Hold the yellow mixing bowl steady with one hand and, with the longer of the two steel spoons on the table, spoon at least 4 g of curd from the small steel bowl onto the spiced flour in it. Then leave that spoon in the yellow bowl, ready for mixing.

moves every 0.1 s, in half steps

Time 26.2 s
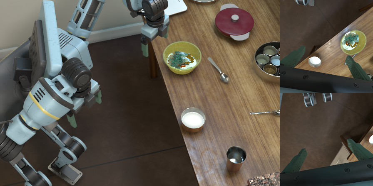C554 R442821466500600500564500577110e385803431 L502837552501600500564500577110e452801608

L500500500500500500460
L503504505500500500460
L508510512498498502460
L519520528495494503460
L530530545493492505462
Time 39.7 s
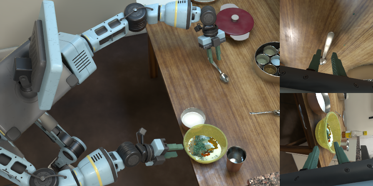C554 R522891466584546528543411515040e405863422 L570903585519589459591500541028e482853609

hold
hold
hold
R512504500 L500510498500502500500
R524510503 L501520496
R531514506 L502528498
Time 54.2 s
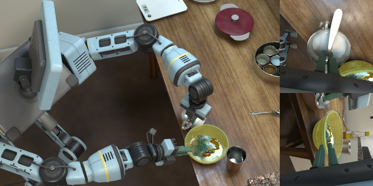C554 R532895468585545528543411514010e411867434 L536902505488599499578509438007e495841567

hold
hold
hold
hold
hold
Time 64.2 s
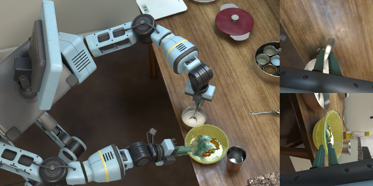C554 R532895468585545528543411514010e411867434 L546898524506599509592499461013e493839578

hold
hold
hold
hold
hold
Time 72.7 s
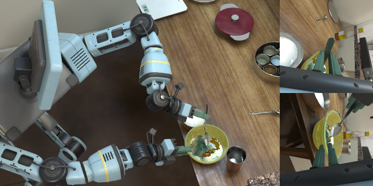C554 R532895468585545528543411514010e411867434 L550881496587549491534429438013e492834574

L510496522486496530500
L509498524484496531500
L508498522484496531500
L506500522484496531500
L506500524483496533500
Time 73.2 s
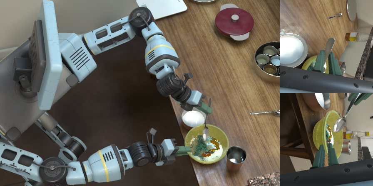C554 R532895468585545528543411514010e411867434 L552880502569571486557435451013e490834583

L504502523485496534500
L504502521486496532500
L502502523486496532500e499512516
L499502526487494532500e499514514
L496502530491494535500
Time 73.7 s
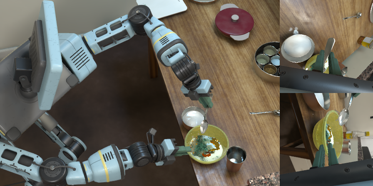C554 R532895468585545528543411514010e411867434 L553880508548585479576448461013e490837588

L493500533497494536500
L490498539506494532500
L487496542515496527500
L487496544522498525500
L489496547526498524500
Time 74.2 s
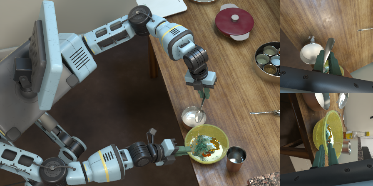C554 R532895468585545528543411514010e411867434 L550879520520597490589478461013e490835586

L489500545528498522500
L490508539526496522500
L491530523521498516500
L493550507515500509500
L495554497
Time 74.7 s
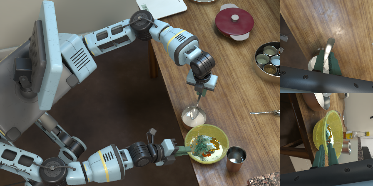C554 R532895468585545528543411514010e411867434 L547887527506599510592498460013e491835579

L496544491502500498500
L497532493
L497522493
L499516494498500502500
L499516494
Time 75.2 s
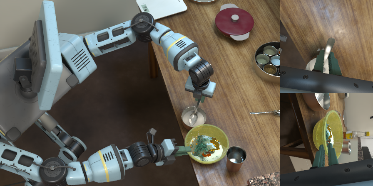C554 R532895468585545528543411514010e411867434 L546894525506599510592498460013e492837579

L497516493
L497516495
L499514496
L499514496
hold
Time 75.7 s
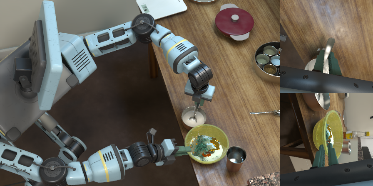C554 R532895468585545528543411514010e411867434 L546898524506599509592498460013e493838578

hold
hold
L503492505484500507500
L504486509471500513500
L506484511469500514500
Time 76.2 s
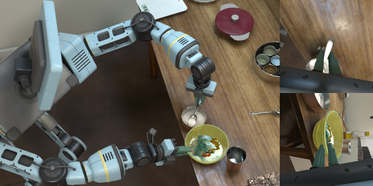C554 R532895468585545528543411514010e411867434 L546896525501600499592498460013e492840582

L504484511469500514500
L504482511469500514500
L506482511469500514500
L504482509475500511500
L504480503482500507500
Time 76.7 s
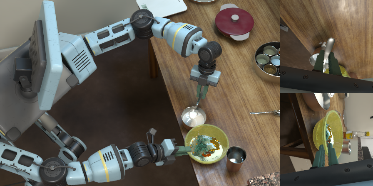C554 R532895468585545528543411514010e411867434 L548891527489595472592499461013e491843589

L508478489486500499500
L514476472487502493500
L522482449492502480500
L529488436496502469500e505498485
L526490442503502464500
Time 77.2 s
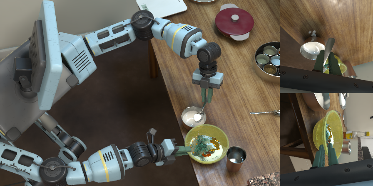C554 R532895468585545528543411514010e411867434 L553885516503593463589481459013e492842587

L519490457507502463500
L511490467509502463500
L507490475511500465500
L504492478513500466500
L502492480513500464500
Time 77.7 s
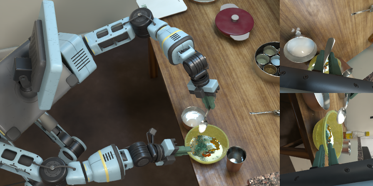C554 R532895468585545528543411514010e411867434 L555883508534590472578456455013e491839586

L500492480513500464500
L498492481515500466500
L496492479515502466500
L494494478513502466500
L494496478513500464500
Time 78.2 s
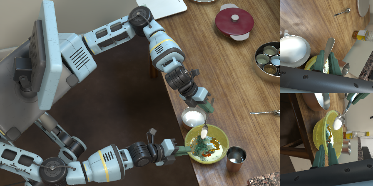C554 R532895468585545528543411514010e411867434 L553881503562576483560439448013e490835585

L494496478513500464500
L490496478513500466500e504496478
L490498478513500466500e507502473
L491500476513502464500
L490500478513502466500
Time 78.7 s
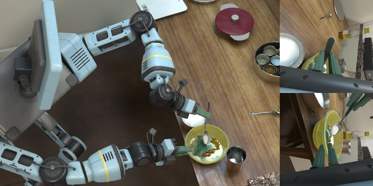C554 R532895468585545528543411514010e411867434 L550881496584553490537430439013e492834578

L491502484511500474500
L493502486508500481500
L497502493504500489500
L498500498
hold
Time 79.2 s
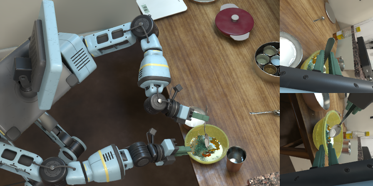C554 R532895468585545528543411514010e411867434 L549881494590543492528429435013e492834572

hold
hold
hold
hold
hold
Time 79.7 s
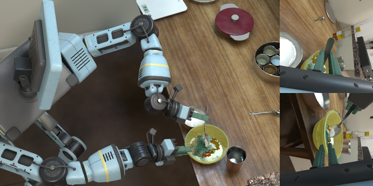C554 R532895468585545528543411514010e411867434 L549881494590543492528429435013e492834572

hold
hold
hold
hold
hold
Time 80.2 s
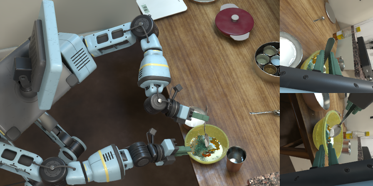C554 R532895468585545528543411514010e411867434 L549881494590543492528429435013e492834572

hold
hold
hold
hold
hold
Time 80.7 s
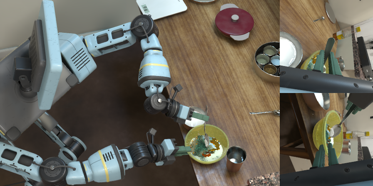C554 R532895468585545528543411514010e411867434 L549881494590543492528429435013e492834572

hold
hold
hold
hold
hold
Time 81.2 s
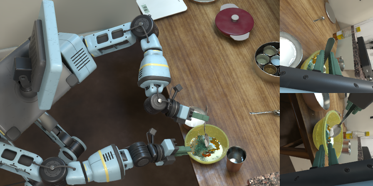C554 R532895468585545528543411514010e411867434 L549881494590543492528429435013e492834572

hold
hold
hold
hold
hold
